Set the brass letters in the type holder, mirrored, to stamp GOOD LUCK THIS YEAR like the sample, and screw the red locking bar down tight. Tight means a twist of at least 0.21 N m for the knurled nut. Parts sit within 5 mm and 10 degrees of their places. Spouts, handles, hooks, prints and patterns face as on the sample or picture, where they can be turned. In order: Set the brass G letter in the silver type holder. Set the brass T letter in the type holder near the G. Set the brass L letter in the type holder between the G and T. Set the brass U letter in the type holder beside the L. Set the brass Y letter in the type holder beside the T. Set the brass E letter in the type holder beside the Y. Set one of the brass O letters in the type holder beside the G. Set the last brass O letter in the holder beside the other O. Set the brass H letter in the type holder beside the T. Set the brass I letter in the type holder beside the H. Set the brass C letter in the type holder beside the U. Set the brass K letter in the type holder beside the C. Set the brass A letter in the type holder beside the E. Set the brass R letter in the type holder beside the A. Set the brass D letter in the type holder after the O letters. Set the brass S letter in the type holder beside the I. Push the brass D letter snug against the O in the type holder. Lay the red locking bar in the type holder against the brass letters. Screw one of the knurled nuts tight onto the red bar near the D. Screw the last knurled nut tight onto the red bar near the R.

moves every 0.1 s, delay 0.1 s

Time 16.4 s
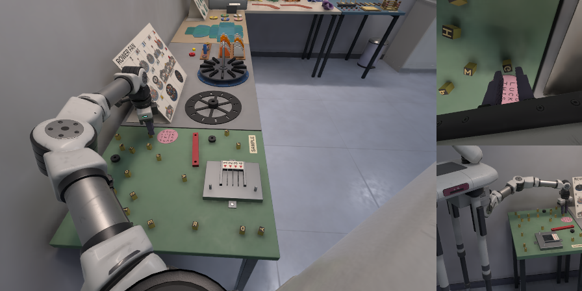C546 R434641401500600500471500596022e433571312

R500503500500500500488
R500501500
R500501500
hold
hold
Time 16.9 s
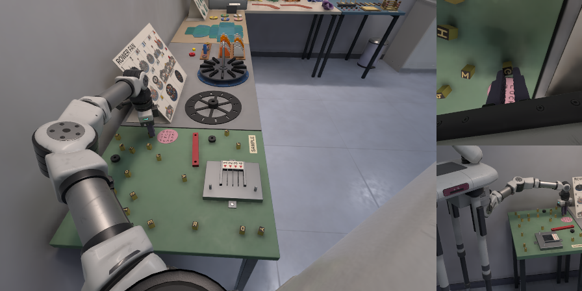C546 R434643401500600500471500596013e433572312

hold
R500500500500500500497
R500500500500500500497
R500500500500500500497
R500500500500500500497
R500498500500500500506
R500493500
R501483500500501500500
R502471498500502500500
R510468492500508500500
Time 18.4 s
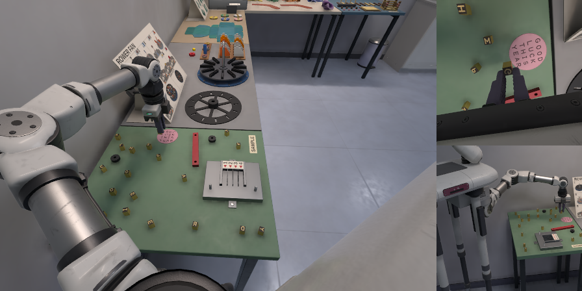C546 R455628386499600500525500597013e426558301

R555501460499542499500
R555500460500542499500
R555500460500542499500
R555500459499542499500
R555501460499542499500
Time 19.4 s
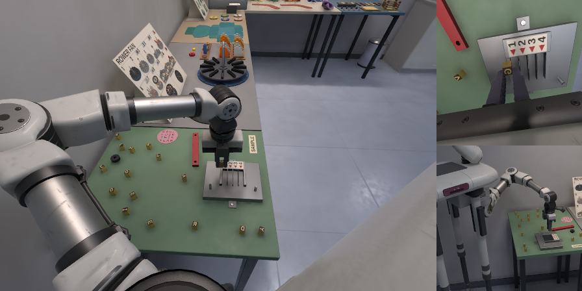C546 R506630349499600501600501496013e429555304

R503501498
hold
hold
R500500501
R501500502
R501502502
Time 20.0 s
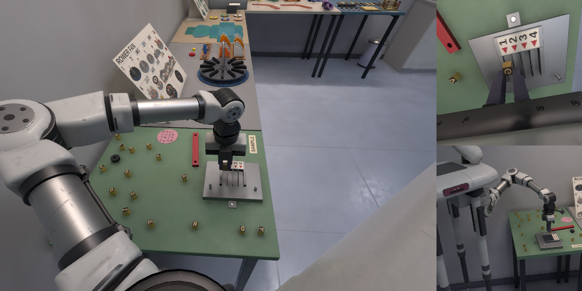C546 R506630348500600500600500494013e429556304

R501504502500499500500
R500508501
R500512500
R500513500
R500512500
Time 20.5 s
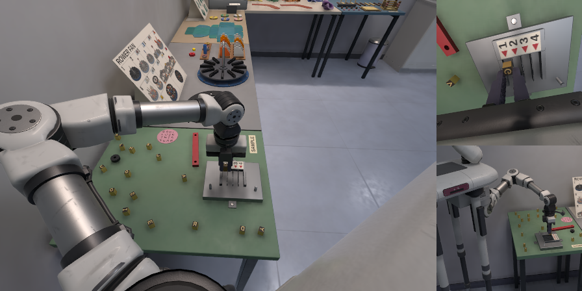C546 R507634349500600500600500495013e430558305

R500509500
R501506501
R501503502
R501501501500500500510
hold
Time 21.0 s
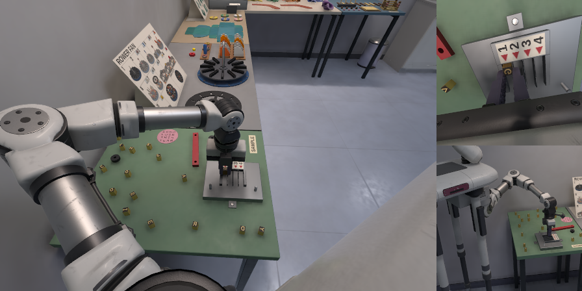C546 R507638349500600500600500495013e430560306

hold
hold
R500500501
hold
hold
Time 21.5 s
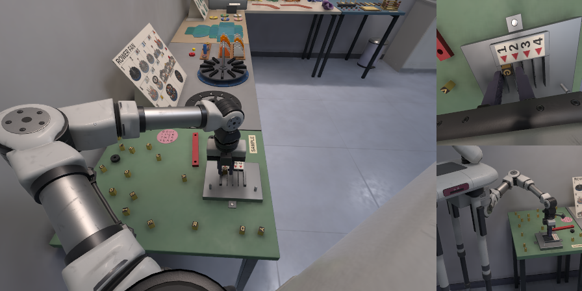C546 R507638350500600500600500495023e430560306

hold
R500497500
R500492500
R500488500
R500487502500501500500
R500491511499505500500
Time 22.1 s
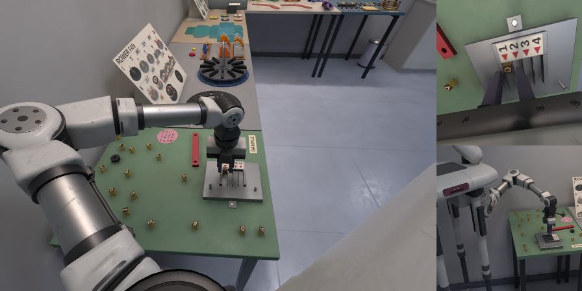C546 R507634350500600500600500495023e430558305

R500497523499510500517
R501500537500516500500
R501501547501520500500
R501500553501523500500
R501501554500524500500
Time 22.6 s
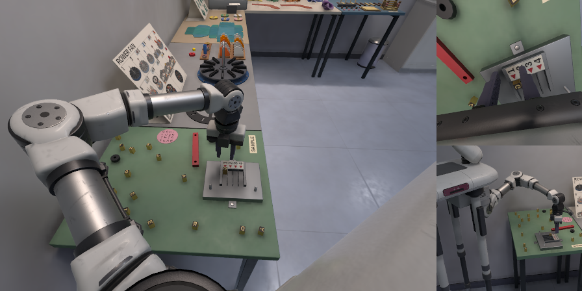C546 R507633367500600500595500469040e438563314

R501502555500523500500
R501503554501523500500
R501505550501522500500
R501507543501519500500
R501505530501512500500
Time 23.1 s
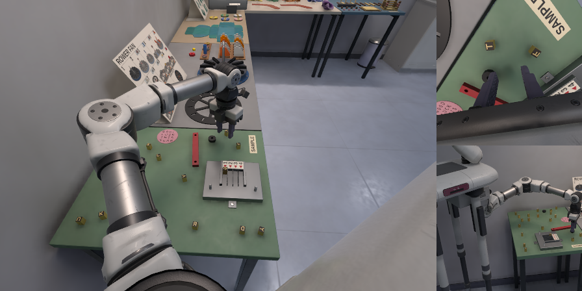C546 R508634395500600499574499432040e454570325

R500503516501506500500
R500501506
R500500502501501500500
hold
R500500500
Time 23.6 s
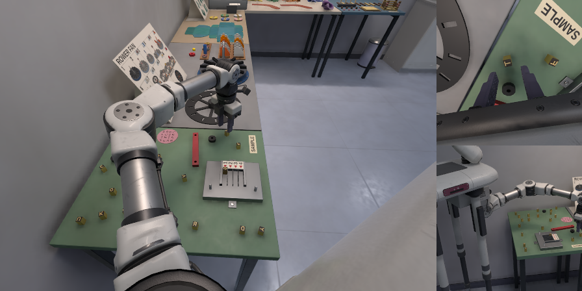C546 R508635401500600500567500426040e457572327

R500500500500500500482
R500502500500499500500
R500505501
R500511501
R501515501
R501515500
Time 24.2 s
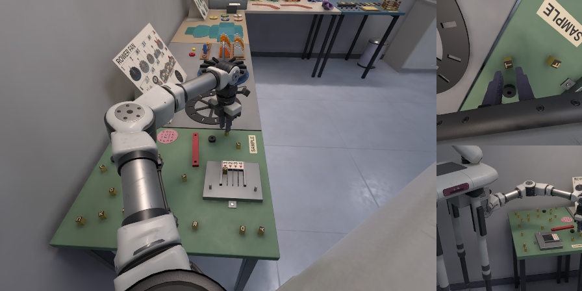C546 R508639402500600500568500426022e458574327

R500512500
R500507500
hold
hold
R500500500500500500488
